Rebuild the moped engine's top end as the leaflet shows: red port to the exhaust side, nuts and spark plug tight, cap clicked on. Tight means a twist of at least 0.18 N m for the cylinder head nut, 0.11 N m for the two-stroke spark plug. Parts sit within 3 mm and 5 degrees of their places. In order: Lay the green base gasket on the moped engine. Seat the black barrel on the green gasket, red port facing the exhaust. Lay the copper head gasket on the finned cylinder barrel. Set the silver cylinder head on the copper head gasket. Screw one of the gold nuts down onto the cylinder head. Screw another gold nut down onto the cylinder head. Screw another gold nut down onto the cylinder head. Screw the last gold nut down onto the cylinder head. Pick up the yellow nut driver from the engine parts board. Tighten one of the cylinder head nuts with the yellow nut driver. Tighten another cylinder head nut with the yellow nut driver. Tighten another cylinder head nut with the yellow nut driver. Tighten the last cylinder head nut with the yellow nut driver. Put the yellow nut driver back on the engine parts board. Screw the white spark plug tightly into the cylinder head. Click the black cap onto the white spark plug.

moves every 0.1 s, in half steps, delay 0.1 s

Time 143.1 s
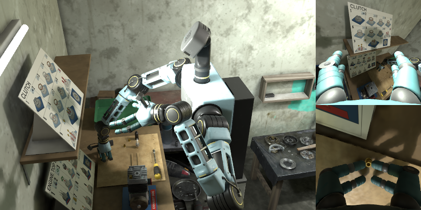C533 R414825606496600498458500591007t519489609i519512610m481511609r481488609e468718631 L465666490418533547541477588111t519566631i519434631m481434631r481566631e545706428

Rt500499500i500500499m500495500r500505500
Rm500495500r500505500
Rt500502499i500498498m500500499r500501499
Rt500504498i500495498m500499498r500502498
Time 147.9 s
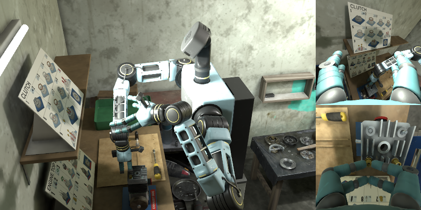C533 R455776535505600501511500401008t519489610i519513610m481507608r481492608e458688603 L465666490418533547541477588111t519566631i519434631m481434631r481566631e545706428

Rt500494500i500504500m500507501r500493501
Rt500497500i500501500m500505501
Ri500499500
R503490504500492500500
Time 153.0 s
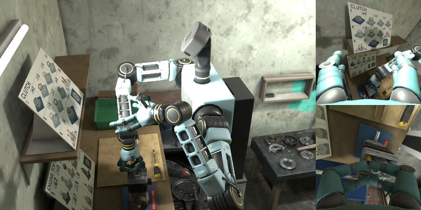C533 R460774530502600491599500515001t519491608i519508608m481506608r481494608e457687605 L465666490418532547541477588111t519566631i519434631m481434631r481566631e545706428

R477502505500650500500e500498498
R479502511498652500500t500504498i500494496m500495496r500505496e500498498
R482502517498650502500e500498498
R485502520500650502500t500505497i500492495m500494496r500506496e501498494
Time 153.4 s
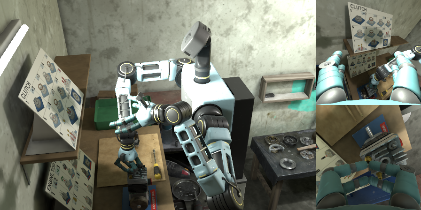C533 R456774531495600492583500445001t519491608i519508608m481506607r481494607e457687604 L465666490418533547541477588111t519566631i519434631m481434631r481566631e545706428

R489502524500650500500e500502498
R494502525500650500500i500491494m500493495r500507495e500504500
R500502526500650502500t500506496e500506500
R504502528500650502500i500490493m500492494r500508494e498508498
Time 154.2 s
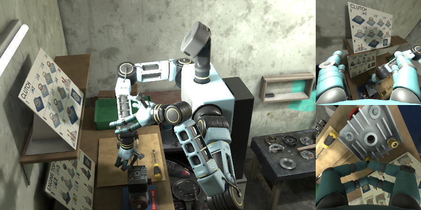C533 R455774538493600506436500423001t519491608i519508608m481505607r481495607e457687605 L465666490418533547541477588111t519566631i519434631m481434631r481566631e545706428

R526502512500650500500e500512500
R527502508500650500500e500514500
R529502502502650500500e500514502
R528502496502650500500e500514502
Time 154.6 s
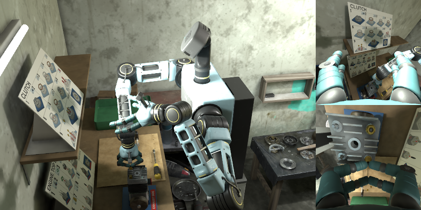C533 R459774540500600509400500496001t519491608i519508608m481505607r481495607e457689605 L465666490418533547541477588111t519566631i519434631m481434631r481566631e545706428

R527502492502652500500e500514502
R522502487500650500500e500514502
R520502483500650500500e500510502
R516502484500626498500
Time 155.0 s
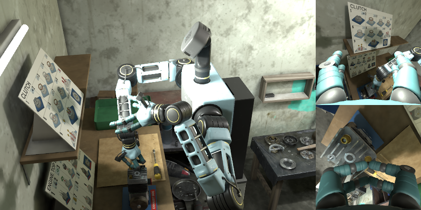C533 R463774538506600506430500572001t519491608i519508608m481505607r481495607e457691606 L465666490418533547541477588111t519566631i519434631m481434631r481566631e545706428

R510502488500582498500
R505502495
hold
hold
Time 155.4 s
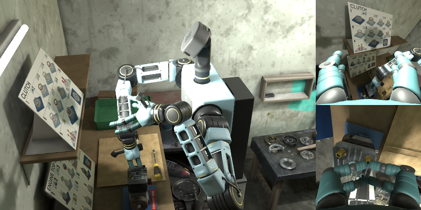C533 R464774537509600503469500595001t519491608i519508608m481505607r481495607e457692606 L465666490418533547541477588111t519566631i519434631m481434631r481566631e545706428

hold
R502500502500490500500t500506496i500491494m500493495r500507495
R503500504500474500500t500502499i500497498m500498498r500502498
R499500510500436500500t500499500i500501500m500501500r500499500
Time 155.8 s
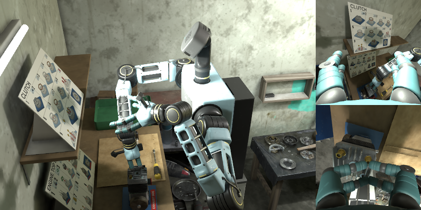C533 R464774537509600503468500595001t519491608i519508608m481505607r481495607e457692606 L465666490418533547541477588111t519566631i519434631m481434631r481566631e545706428

R494500515500396500500t500496500i500503500m500503500r500497500
R488500518500366500500t500494500i500505500m500505500r500495500e501494490
R484500516500352500500t500496500e501490490
R480500513500348500500t500499500i500504500e501486490 Le506496499
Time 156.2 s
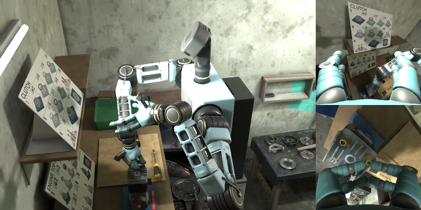C533 R463774539506600507422500563008t519487608i519511608m481509607r481491608e457691606 L465666490418533547541477588111t519566631i519434631m481434631r481566631e545706428

R477500509500346500500i500502500m500503500r500497500e501490490
R476498503500346500500t500499501i500501501m500503501r500497501e499490496
R478498499500348500500m500503501r500497501e501488492
R479500493500348500500m500502501
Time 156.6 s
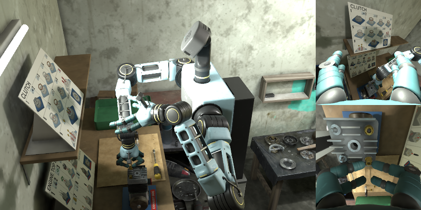C533 R459774540499600509402500482012t519486608i519514608m481513608r481487608e457689605 L465666490418533547541477588111t519566631i519434631m481434631r481566631e546705428

R480498489500348500500
R486500484500346500500
R489500481500346500500e501490496
R495500479500348500500
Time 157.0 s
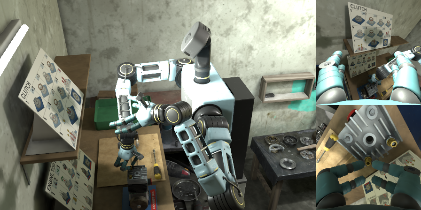C533 R455774537492600505449500414013t519486609i519514609m481514608r481486608e457688605 L465666490418533547541477588111t519566631i519434631m481434631r481566631e546705428

R499498478500348502500
R505498477498348502500
R509498480498346500500e500498502
R516500482500346500500e500496502
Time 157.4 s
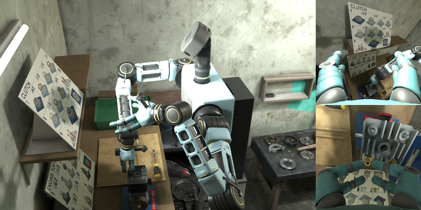C533 R455774533491600497531500405013t519486609i519514609m481514609r481486609e457687604 L465666490418533547541477588111t519566631i519434631m481434631r481566631e546705428

R518500485500346500500e500500500
R523500489500348500500e500502502
R525498492500348500500e498506502
R526498498500348500500e498506500
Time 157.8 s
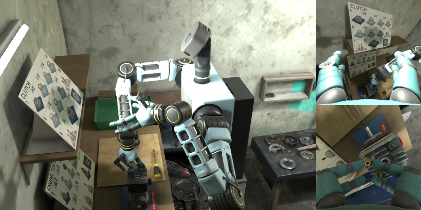C533 R458774530497600492592500462013t519486609i519514609m481514609r481486609e457687604 L465666490418533547541477588111t519566631i519434631m481434631r481566631e546705428

R527500502498348500500e498504502
R525500508498346500500
R522500513498354500500
R516498512500394500500
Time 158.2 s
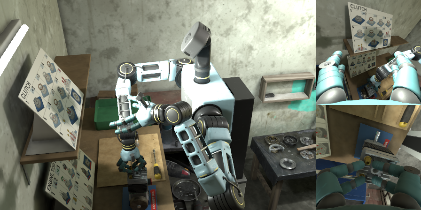C533 R462774530504600491589500545013t519486609i519514609m481514609r481486609e457688605 L465666490418533547541477588111t519566631i519434631m481434631r481566631e546705428

hold
hold
R503500504500494500500
R502500502
